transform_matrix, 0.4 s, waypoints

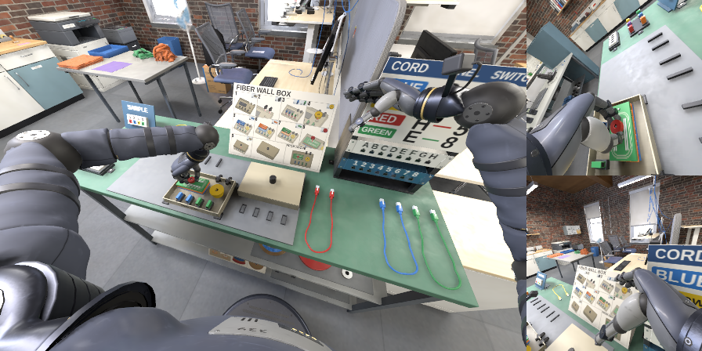R 586 -115 333, 12 75 -65, 95 11 30, 96, tips 15 -12 123, 21 106 124, 4 106 125, -13 107 122, -28 104 102. L 478 368 57, -2 -1 -100, 26 -97 0, 18, tips 15 -29 124, 23 -62 125, 6 -62 125, -10 -43 56, -22 -42 51. Base. Camera 126 16 563, 64 14 -76, 21 -98 0
right matrix: -0.294 0.949 0.116 0.586 0.655 0.111 0.747 -0.115 0.696 0.296 -0.655 0.333; gripper: 0.096; thumb: 0.015 -0.012 0.123; index: 0.021 0.106 0.124; middle: 0.004 0.106 0.125; ring: -0.013 0.107 0.122; little: -0.028 0.104 0.102
left matrix: 0.966 0.259 -0.020 0.478 0.259 -0.966 -0.005 0.368 -0.020 0.000 -1.000 0.057; gripper: 0.018; thumb: 0.015 -0.029 0.124; index: 0.023 -0.062 0.125; middle: 0.006 -0.062 0.125; ring: -0.010 -0.043 0.056; little: -0.022 -0.042 0.051
base: 0.000 0.000 0.000

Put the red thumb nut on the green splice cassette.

right matrix: -0.293 0.949 0.116 0.586 0.655 0.111 0.747 -0.115 0.696 0.295 -0.655 0.333
left matrix: 0.943 -0.333 0.003 0.478 -0.333 -0.943 -0.005 0.369 0.005 0.004 -1.000 0.055; gripper: 0.004; thumb: 0.016 -0.043 0.121; index: 0.022 -0.056 0.123; middle: 0.005 -0.055 0.122; little: -0.022 -0.041 0.051
